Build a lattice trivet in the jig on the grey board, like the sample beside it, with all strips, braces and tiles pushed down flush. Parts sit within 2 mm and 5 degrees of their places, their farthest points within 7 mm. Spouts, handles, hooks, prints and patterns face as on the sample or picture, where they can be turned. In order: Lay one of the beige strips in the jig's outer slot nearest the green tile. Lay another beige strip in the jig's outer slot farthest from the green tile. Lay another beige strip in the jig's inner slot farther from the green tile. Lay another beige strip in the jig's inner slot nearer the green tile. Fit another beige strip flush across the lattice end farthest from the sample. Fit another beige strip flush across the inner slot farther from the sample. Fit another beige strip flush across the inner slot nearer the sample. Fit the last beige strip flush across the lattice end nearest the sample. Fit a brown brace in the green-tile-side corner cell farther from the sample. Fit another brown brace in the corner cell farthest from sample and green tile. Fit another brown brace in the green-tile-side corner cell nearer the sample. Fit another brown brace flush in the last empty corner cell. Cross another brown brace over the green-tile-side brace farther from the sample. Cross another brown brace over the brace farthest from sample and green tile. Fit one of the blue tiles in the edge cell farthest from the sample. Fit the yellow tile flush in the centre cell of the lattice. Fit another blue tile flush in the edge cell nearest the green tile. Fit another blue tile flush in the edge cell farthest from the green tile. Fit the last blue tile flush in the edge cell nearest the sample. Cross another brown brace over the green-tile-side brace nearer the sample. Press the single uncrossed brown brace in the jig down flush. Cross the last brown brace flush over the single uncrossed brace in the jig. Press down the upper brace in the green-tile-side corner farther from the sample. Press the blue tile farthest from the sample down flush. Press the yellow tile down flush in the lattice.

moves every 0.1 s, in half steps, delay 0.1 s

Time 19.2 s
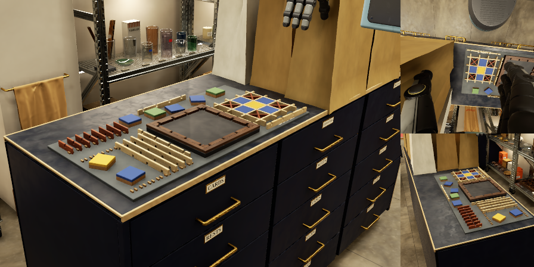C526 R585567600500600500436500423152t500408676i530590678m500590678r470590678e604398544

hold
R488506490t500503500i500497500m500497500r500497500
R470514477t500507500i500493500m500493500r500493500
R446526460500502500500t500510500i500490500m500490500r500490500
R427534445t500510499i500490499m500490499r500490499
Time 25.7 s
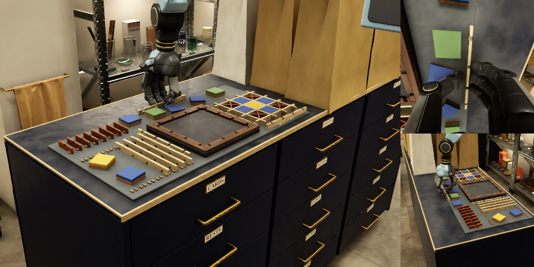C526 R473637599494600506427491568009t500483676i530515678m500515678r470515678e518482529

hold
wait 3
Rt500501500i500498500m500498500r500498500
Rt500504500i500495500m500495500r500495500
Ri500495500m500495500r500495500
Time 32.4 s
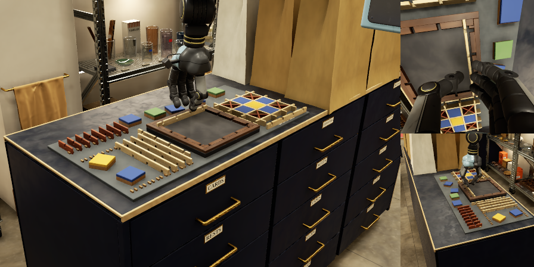C526 R497624568495600508446491583014t500480676i530517678m500517678r470517678e522450519

R564500510500568500500e491502482
R561500509497568499500
R561502509497568499500
R562500511499568498500
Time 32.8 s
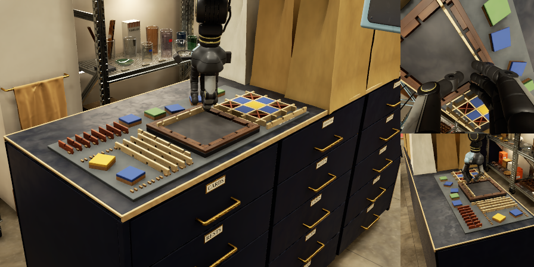C526 R509624569498600509490491599014t500480676i530517678m500517678r470517678e521449517

R564500510500568500500
R561500509500566500500
R562500511500566500500
R562500511499568498500e488516490
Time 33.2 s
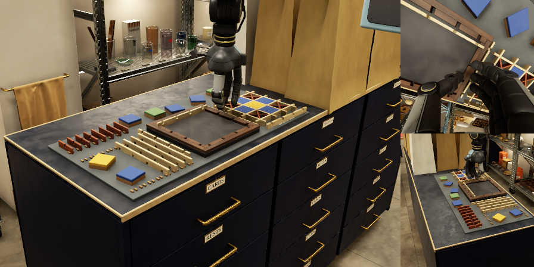C526 R522624571502600508538492592014t500480676i530517678m500517678r470517678e521450517

R561500509499568498500e490516494
R561500509500566500500e494518501
R562500511500566500500
R564500510498568501500
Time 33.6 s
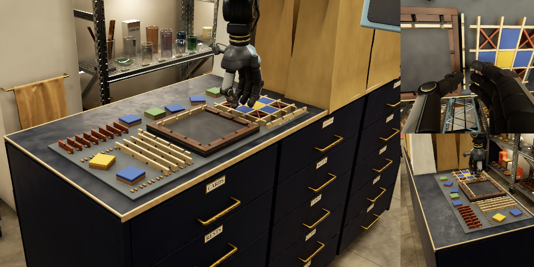C526 R536624574506600505580492559014t500480676i530517678m500517678r470517678e520453517

R564500510498568501500
R562500511500568500500
R562500511500566500500e505512520
R562500511500568500500
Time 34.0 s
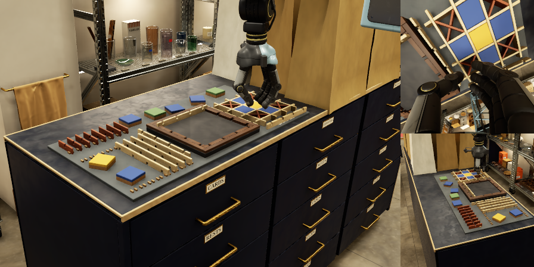C526 R547624575507600502598493521014t500480676i530517678m500517678r470517678e521454521

R562502511500568500500
R564502512500568500500
R564502510498566501500e517510538
R559504510498564501500e516514537
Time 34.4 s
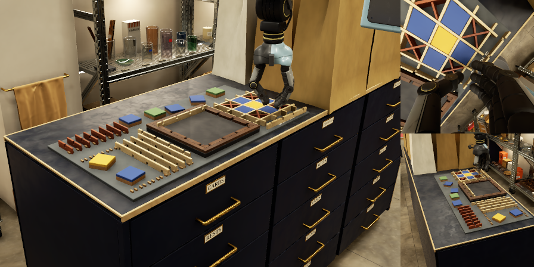C526 R560624577507600498596493473014t500480676i530517678m500517678r470517678e524456528

R551512508500558500500
R541520506500546500500
R527530504500532500500
R515528503500520500500
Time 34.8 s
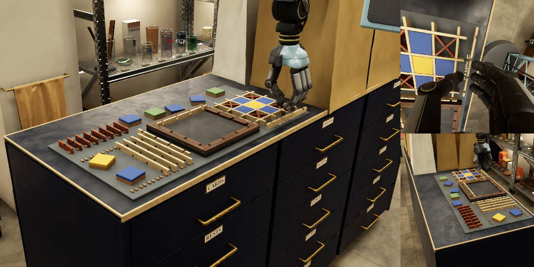C526 R571627579505600495575493434014t500480676i530517678m500517678r470517678e528461537

R504516500
hold
hold
R500500500
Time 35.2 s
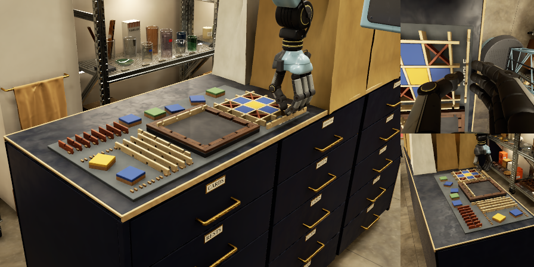C526 R573630579505600495571493430014t500480676i530517678m500517678r470517678e529462539

R500502500
R498508501
R498510501
R498512501
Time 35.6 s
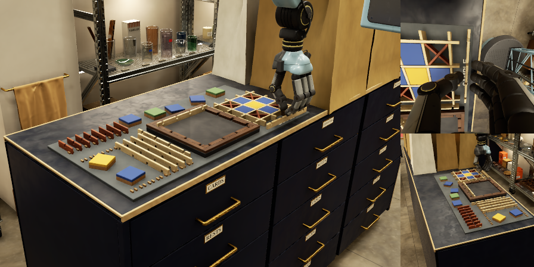C526 R572631579505600495571493430014t500480676i530517678m500517678r470517678e529463539

R500512500
R500512500
R500512500
R500512500
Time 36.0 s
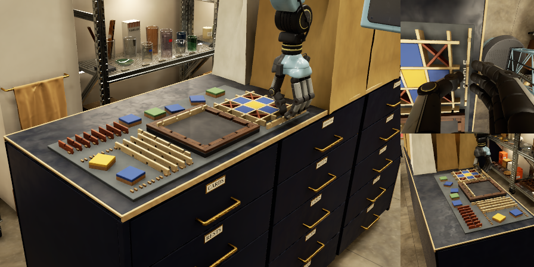C526 R572634579505600495571493430014t500480676i530517678m500517678r470517678e529465540

R499512498e494514496
R499512498
R500510500
R501506502
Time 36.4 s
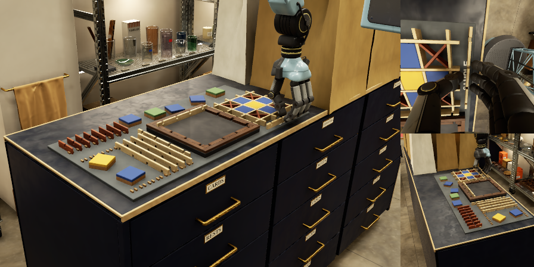C526 R572636579505600495571493430014t500481675i530517678m500517678r470517678e528468540

hold
Rt500499501
hold
Rt500499501i500499500m500499500r500499500
R502504499t500503501i500496500m500495500r500496500
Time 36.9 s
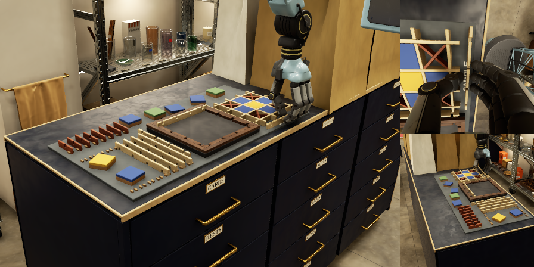C526 R572637579504600495571494430012t500482675i530517678m500517678r470517678e528468540

hold
Rt500504500i500496500m500495500r500495500
R504502498t500505500i500495500m500495500r500495500
R503490496t500505500m500495500r500495500
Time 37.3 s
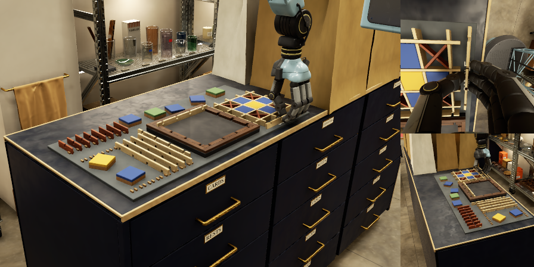C526 R572636579504600495571494430005t500484676i530513678m500512678r470512678e528468540

R503474496t500501500i500495500m500499500r500495500
R490452489t500503498i500499499m500497498r500498499
R476440479499498498500t500512495i500495498m500493497r500495498
R448450459t500520491i500492496m500490496r500492496e474454435
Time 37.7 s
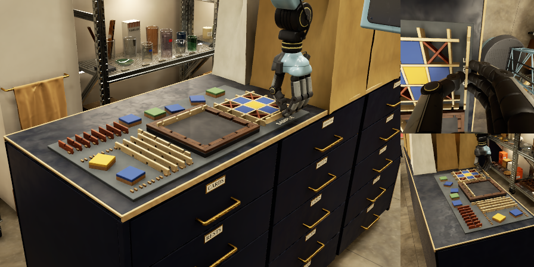C526 R571630578504600495571493430003t500484676i530511678m500510678r470510678e528463538

R424472438497498499500t500522489i500489495m500489495r500490495e465468423
R407492424497498499500t500521489m500488495r500489495e464478420
R405498423497496499500e465486417
R406500422e465492417
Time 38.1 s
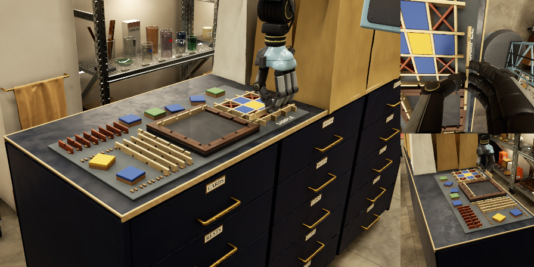C526 R555625565505600494572492431000t500487675i530510678m500510678r470510678e522455524

R405500423496498502500t500520490e469490417
R405500423496498502500e472494418
R406500426496496502500e474496414
R414502432e479502428
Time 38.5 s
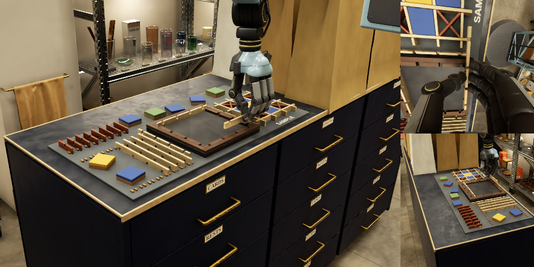C526 R536625550505600492574491433000t500487675i530510678m500510678r470510678e516453507

R427508441498498501500
R450518458
R470526477
R489520492498500501500
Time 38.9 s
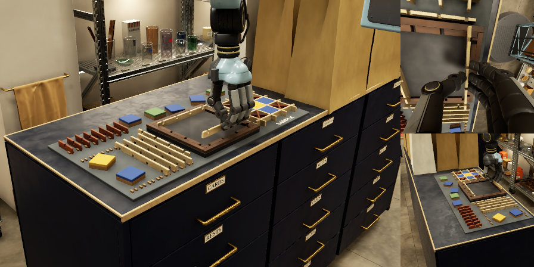C526 R522628539505600492575491434000t500487675i530510678m500510678r470510678e511455493

R497510499
hold
hold
hold
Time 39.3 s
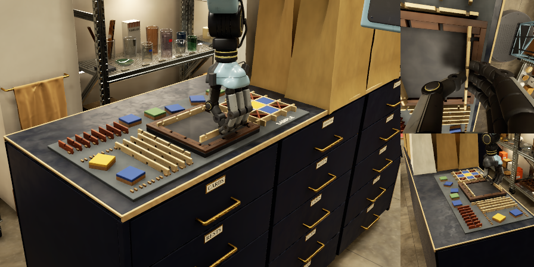C526 R522629539505599491575490434000t500487675i530510678m500510678r470510678e511456494

R500500500500502500500
R500500500500506500500
R500502500
R500506500
R501508502
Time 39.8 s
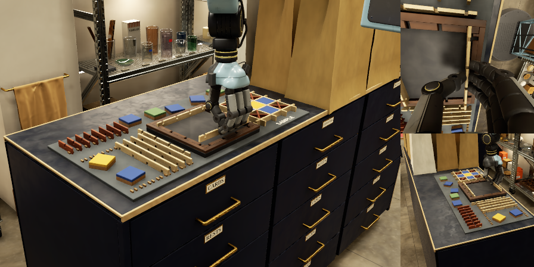C526 R522629539505599491573490432000t500487675i530510678m500510678r470510678e511457494

R504506503
R504504503502500499500
R503504501504500498500
R500502500504500495500
